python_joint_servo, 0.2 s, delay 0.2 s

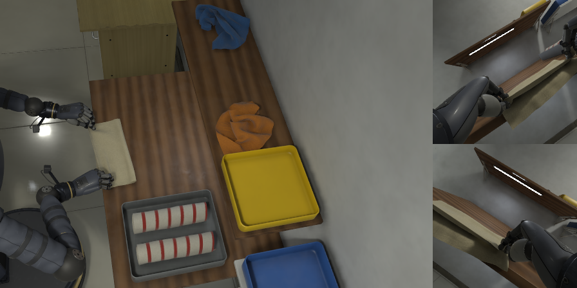R joints 48 24 -114 111 -43 -85 112, 429 16 883, 63 24 -74, 74 13 66, 0, tips 7 52 120, 21 47 124, 2 58 129, -12 47 122, -27 49 110. L joints -37 35 -3 116 41 7 -9, 400 256 879, 65 -24 -72, -71 13 -69, 0, tips 15 -46 124, 22 -53 126, 3 -44 124, -13 -47 122, -28 -49 109. Torso joints 778. Base. Camera 449 -817 2424, 23 50 -84, 96 -23 12
right.servo_j([0.843, 0.421, -1.994, 1.935, -0.751, -1.488, 1.959])
right.gripper.move(0.000)
right.move_thumb(0.007, 0.052, 0.120)
right.move_index(0.021, 0.047, 0.124)
right.move_middle(0.002, 0.058, 0.129)
right.move_ring(-0.012, 0.047, 0.122)
right.move_little(-0.027, 0.049, 0.110)
left.servo_j([-0.652, 0.609, -0.058, 2.027, 0.709, 0.129, -0.161])
left.gripper.move(0.000)
left.move_thumb(0.015, -0.046, 0.124)
left.move_index(0.022, -0.053, 0.126)
left.move_middle(0.003, -0.044, 0.124)
left.move_ring(-0.013, -0.047, 0.122)
left.move_little(-0.028, -0.049, 0.109)
torso.move(0.778)
base.move(0.000, 0.000, 0.000)

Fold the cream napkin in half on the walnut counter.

right.servo_j([0.849, 0.423, -1.989, 1.936, -0.744, -1.482, 1.956])
right.gripper.move(0.006)
right.move_thumb(0.015, 0.036, 0.124)
right.move_index(0.021, 0.057, 0.125)
right.move_middle(0.004, 0.058, 0.125)
right.move_ring(-0.012, 0.058, 0.122)
right.move_little(-0.027, 0.058, 0.110)
left.servo_j([-0.648, 0.607, -0.057, 2.030, 0.709, 0.122, -0.161])
left.move_thumb(0.015, -0.039, 0.124)
left.move_index(0.021, -0.057, 0.126)
left.move_middle(0.004, -0.055, 0.125)
left.move_ring(-0.013, -0.055, 0.122)
left.move_little(-0.028, -0.058, 0.109)
